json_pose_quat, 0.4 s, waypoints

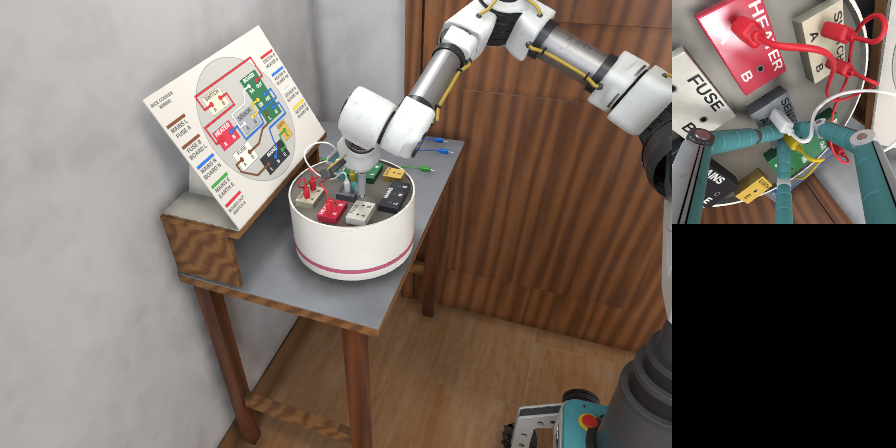R 669 -146 918, 28 -51 -81, 41 -70 58, 7, tips 0 -7 198, 9 6 199, -10 6 200. Base. Camera 351 764 1553, 29 -73 -61, -94 -32 -7
{"arm": {"position": [0.669, -0.146, 0.918], "rotation": [0.299, 0.919, 0.248, 0.069], "gripper": 0.007, "thumb": [0.000, -0.007, 0.198], "index": [0.009, 0.006, 0.199], "middle": [-0.010, 0.006, 0.200]}, "base": [0.000, 0.000, 0.000]}

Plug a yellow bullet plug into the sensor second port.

{"arm": {"position": [0.669, -0.145, 0.922], "rotation": [0.297, 0.918, 0.252, 0.069], "gripper": 0.019, "thumb": [0.000, -0.033, 0.201], "index": [0.004, 0.007, 0.195], "middle": [-0.001, 0.007, 0.194]}}
